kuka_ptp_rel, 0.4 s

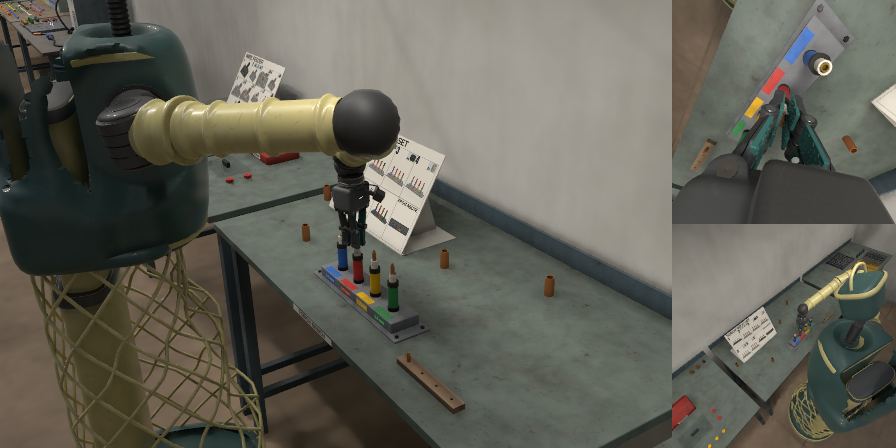R joints 102 40 58 130 82 66 138, 529 -97 154, 0 0 -100, 76 65 0, 8. Torso joints 819. Base. Camera 253 -1682 957, 13 89 -43, 98 -17 -5

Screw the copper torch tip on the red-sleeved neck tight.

PTP_REL {A1 -0.32, A2 -0.10, A3 0.41, A4 -0.28, A5 0.08, A6 0.28, A7 11.73}
GRIP(0.3)
